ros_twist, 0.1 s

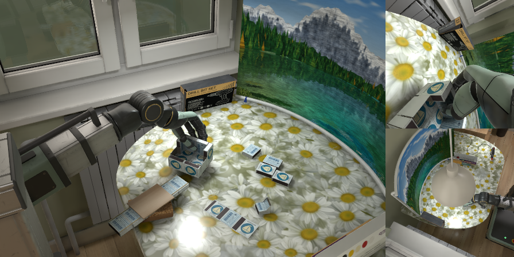R 165 -633 816, -38 -37 -85, 69 -72 0, 8, tips 16 32 124, 21 57 125, 4 55 125, -12 53 122. Camera -581 -272 1492, 73 -34 -60, -43 -90 -1

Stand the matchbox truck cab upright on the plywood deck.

twist: {linear: {x: -0.033, y: 0.059, z: 0.146}, angular: {x: 0.01, y: 0.00, z: 0.35}}
gripper: {position: 0.000}
thumb: {thumb_x: 0.000, thumb_y: 0.000, thumb_z: 0.000}
index: {index_x: 0.000, index_y: 0.000, index_z: 0.000}
middle: {middle_x: 0.000, middle_y: 0.000, middle_z: 0.000}
ring: {ring_x: 0.000, ring_y: 0.000, ring_z: 0.000}
